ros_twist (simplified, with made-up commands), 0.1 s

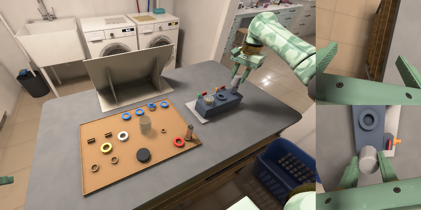R 498 -590 173, -1 1 -100, 98 22 0, 34. L 476 363 80, 42 0 -91, 0 -100 0, 110. Base. Head -25 44. Camera 161 -35 526, 65 -30 -70, -42 -91 0

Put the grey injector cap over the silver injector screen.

right_twist: {linear: {x: 0.000, y: -0.061, z: -0.002}, angular: {x: 0.02, y: 0.04, z: 0.34}}
right_gripper: {position: 0.027}
left_twist: {linear: {x: 0.000, y: 0.000, z: 0.000}, angular: {x: 0.00, y: 0.00, z: 0.00}}
left_gripper: {position: 0.110}
cmd_vel: {linear: {x: 0.000, y: 0.000}, angular: {z: 0.00}}
head: {pan: 0.00, tilt: 0.00}
